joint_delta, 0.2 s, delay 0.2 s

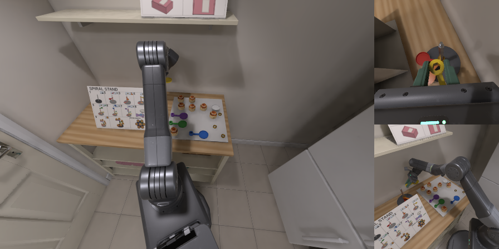R joints 20 58 40 41 67 104, 794 -174 1082, 47 47 -75, 71 -71 0, 28. Torso joints 541. Base. Head -24 50. Camera -97 -33 1578, 59 -26 -77, -41 -91 0

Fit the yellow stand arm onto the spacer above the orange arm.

R460552390480516576472 B500500500 E500500
